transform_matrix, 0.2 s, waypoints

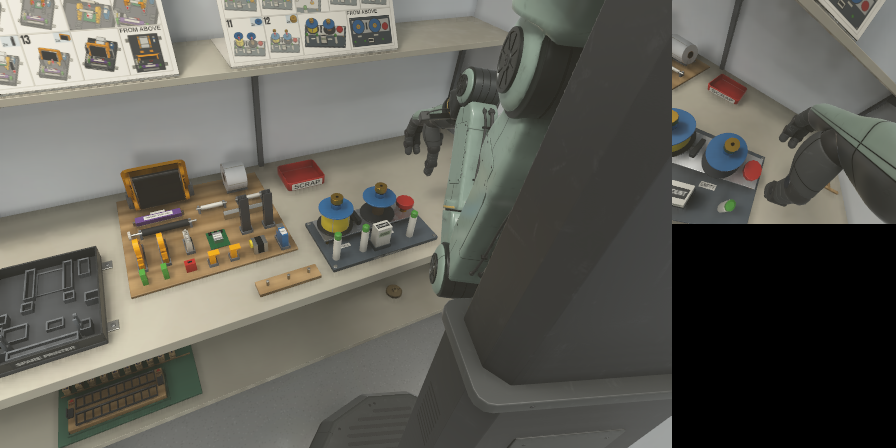R 498 -26 208, 0 0 -100, 99 16 0, 72, tips 19 11 149, 31 102 150, 8 102 150, -13 48 80. Base. Camera -332 297 747, 74 -11 -67, -10 -99 6
matrix: -0.157 0.988 0.003 0.498 0.988 0.157 -0.002 -0.026 -0.002 0.003 -1.000 0.208; gripper: 0.072; thumb: 0.019 0.011 0.149; index: 0.031 0.102 0.150; middle: 0.008 0.102 0.150; ring: -0.013 0.048 0.080
base: 0.000 0.000 0.000

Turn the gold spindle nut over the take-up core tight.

done
